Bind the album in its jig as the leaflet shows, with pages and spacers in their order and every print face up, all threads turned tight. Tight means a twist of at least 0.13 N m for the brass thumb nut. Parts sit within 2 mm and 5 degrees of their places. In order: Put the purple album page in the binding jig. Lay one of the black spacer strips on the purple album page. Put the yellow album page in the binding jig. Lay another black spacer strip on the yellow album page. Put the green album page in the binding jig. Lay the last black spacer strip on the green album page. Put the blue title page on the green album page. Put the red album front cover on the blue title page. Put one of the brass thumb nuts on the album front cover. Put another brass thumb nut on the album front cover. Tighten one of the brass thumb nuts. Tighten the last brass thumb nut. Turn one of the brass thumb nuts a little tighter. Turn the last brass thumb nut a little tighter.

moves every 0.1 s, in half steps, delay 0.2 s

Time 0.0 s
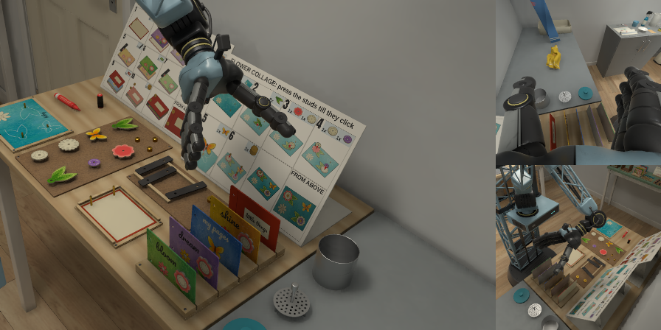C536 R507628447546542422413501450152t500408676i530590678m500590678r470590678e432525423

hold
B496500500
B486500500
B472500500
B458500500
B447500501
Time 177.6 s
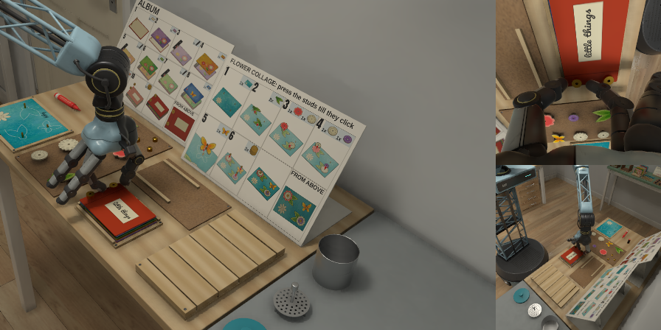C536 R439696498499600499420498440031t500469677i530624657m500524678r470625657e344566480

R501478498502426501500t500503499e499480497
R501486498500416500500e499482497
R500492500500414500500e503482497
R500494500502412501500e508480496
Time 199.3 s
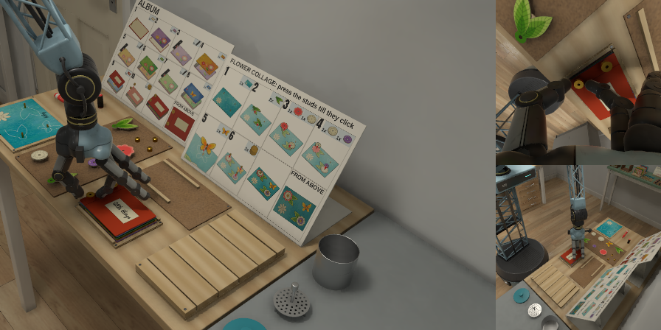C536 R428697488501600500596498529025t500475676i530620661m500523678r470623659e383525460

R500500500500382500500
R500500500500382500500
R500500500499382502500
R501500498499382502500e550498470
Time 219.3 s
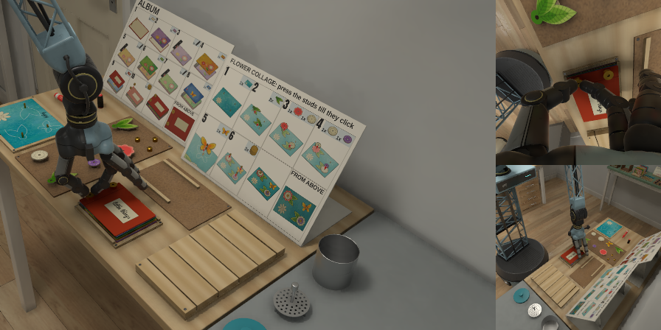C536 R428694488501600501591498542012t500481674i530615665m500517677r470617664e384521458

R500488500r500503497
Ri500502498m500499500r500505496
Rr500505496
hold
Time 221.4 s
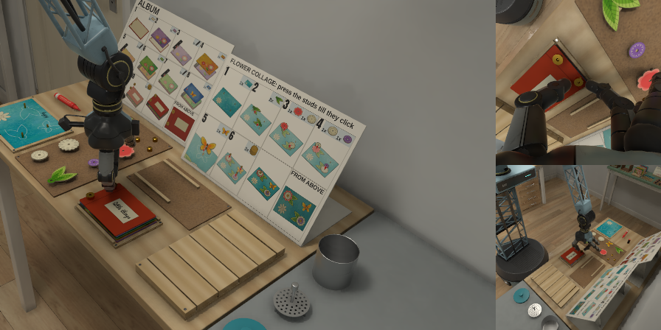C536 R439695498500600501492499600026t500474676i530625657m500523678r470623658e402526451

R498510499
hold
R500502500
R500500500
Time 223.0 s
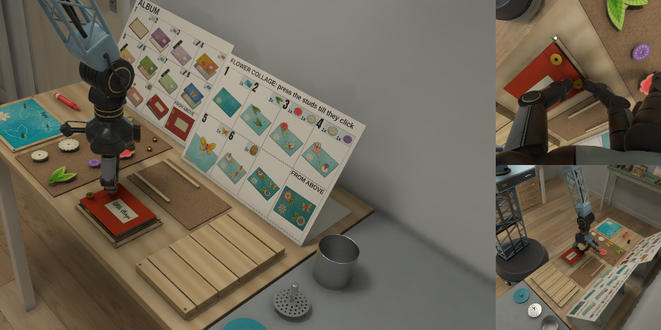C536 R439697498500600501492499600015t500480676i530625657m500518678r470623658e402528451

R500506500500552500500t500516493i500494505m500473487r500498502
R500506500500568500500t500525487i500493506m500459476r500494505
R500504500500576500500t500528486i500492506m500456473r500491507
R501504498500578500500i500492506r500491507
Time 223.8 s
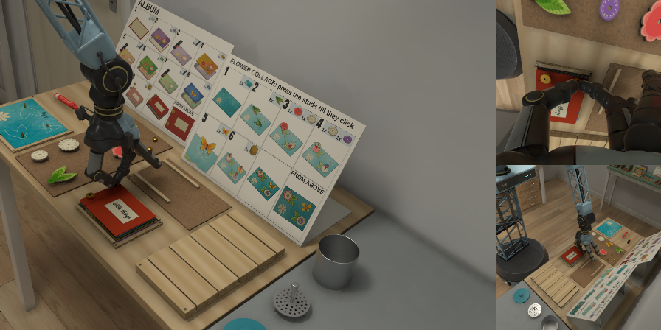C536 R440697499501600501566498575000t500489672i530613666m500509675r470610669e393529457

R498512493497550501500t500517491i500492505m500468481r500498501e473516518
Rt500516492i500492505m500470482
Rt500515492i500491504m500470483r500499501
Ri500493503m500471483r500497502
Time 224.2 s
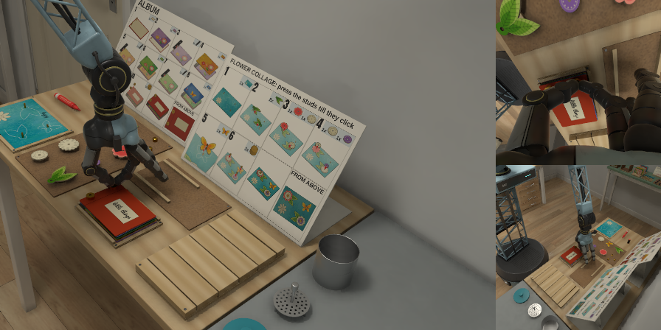C536 R440696499501600501591499542000t500489672i530602673m500509675r470608670e386531461

Rt500515493i500495502m500471484r500496502
Rt500514493m500472484r500499501
Rr500499500
R496508492t500512494i500502499m500475486r500502499
R496502492t500502499i500513493m500490495r500508494
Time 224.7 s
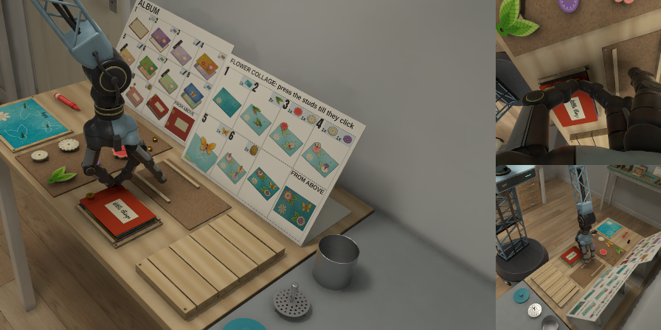C536 R440696499501600501590498543000t500489672i530595676m500509675r470606672e386531461

R496492492t500490503i500521488m500507502r500513491
R496484492500502500500t500486504i500523486m500514503r500512491
R498478493i500519486m500516503r500512490
R500478500m500511502r500509492
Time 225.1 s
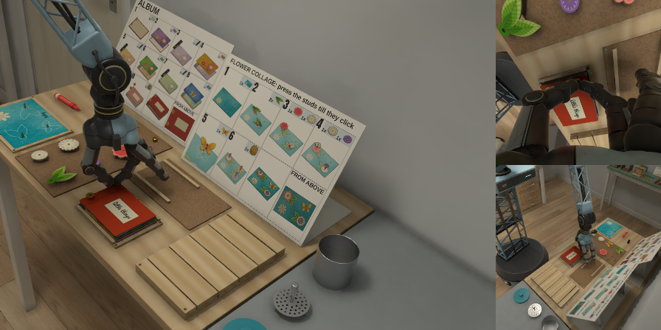C536 R439695498501600501591499542007t500483674i530613666m500514676r470616665e386529461

R499482502i500506495m500504501
R500488500
Rm500499500
hold
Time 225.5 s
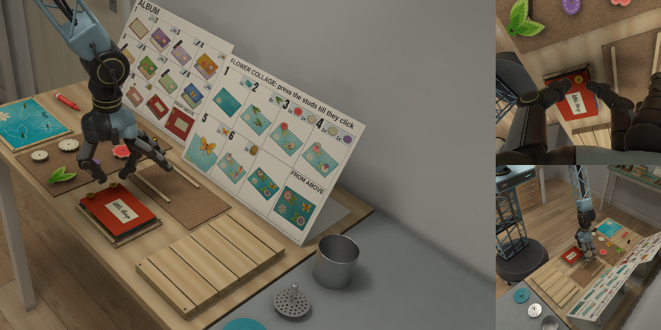C536 R439691498501600501591498542025t500476676i530625656m500524678r470624657e385526460

hold
R500500500
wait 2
R500476500t500496500m500502500
R501450498t500493500m500506500
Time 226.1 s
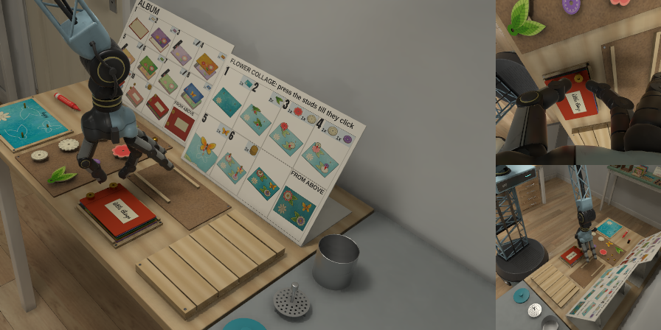C536 R439691498501600501591499542025t500475676i530625657m500524678r470624657e385526460

R506420487t500490500m500509500
R514414471t500488500m500511500
R530424449t500488500m500512500
R542446423t500488500m500512500
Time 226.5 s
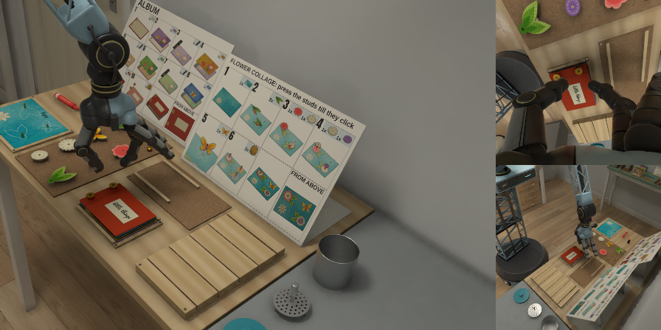C536 R440680497502600501591498542038t500468676i530625657m500530678r470624657e383520457

R549466409t500489500m500511500e531460458
R550474405
R550478405
R552478406
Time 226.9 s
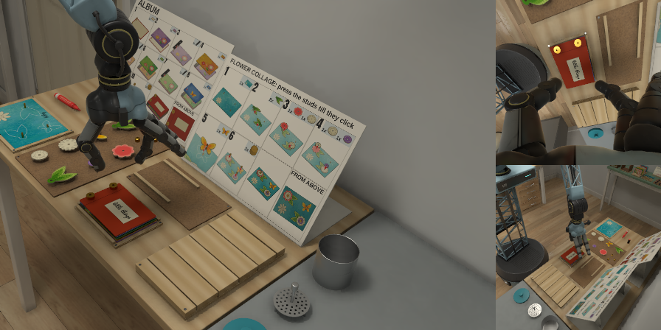C536 R449669479501600501591498542066t500455676i530625657m500544678r470624657e388507446

R550480405
R547480410
R540482425
R533484437
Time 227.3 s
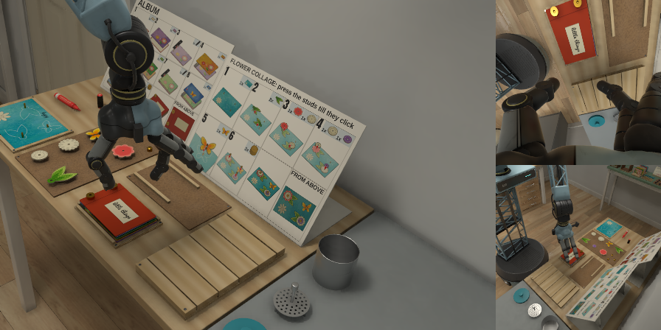C536 R459665460501600501591498542070t500453676i530625657m500545678r470624657e397501435

R525490458
R516494471
R507498485
hold
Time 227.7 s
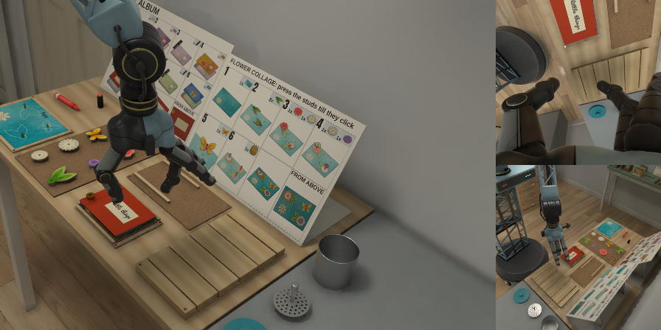C536 R465663450501600501591499542070t500453676i530625657m500545678r470624657e401498429

hold
hold
hold
hold
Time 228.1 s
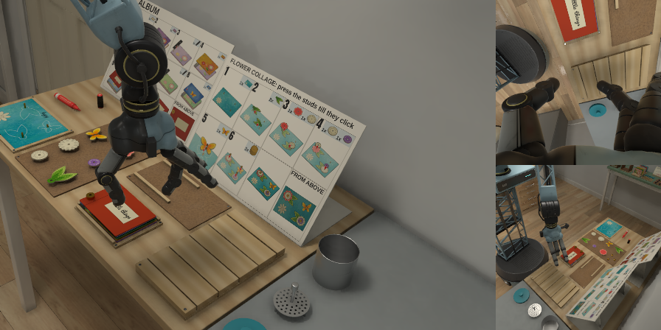C536 R465663449501600501591499542070t500453676i530625657m500545678r470624657e401498429

hold
hold
hold
hold
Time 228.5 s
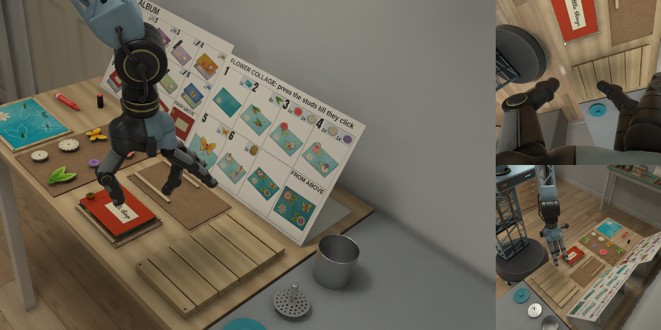C536 R465663449501600501591499542070t500453676i530625657m500545678r470624657e401498429

hold
hold
hold
hold
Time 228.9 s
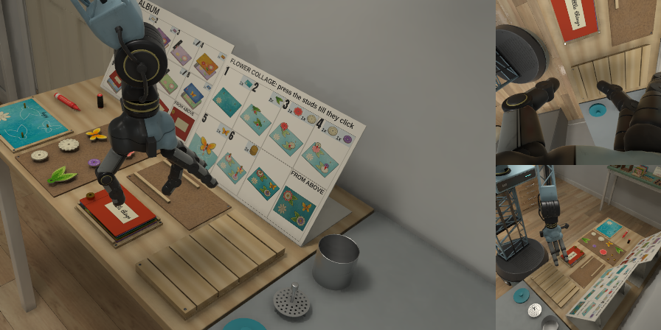C536 R465663449501600501591499542070t500453676i530625657m500545678r470624657e401498429

done
